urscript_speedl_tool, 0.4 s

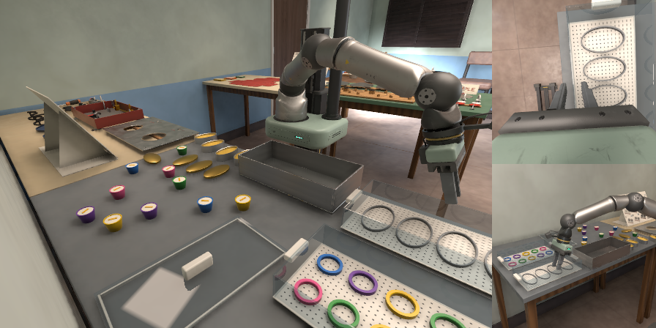R 434 321 479, 25 94 -24, -69 0 -72, 28. Base. Camera 405, -2 43 90, 100 4 0

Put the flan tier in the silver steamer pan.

speedl(in_tool([-0.022, -0.001, 0.067, 0.00, 0.00, 0.00]), a=5)
rq_move(189)
set_base([0.000, 0.000, 0.000])
